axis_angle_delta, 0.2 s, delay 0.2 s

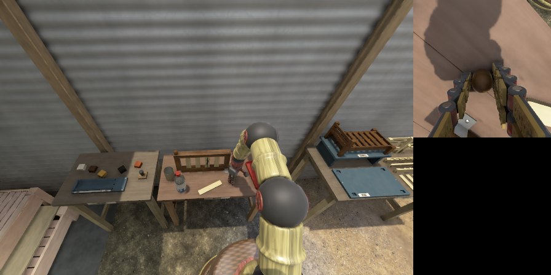R 605 -95 22, 1 0 -100, -63 77 0, 31. Camera 56 178 1082, 67 -10 -73, -15 -99 0

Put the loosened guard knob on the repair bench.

position: -0.1 0.0 -0.2; rotation: -0.04 -0.62 -0.79 0.1; gripper: 4.3
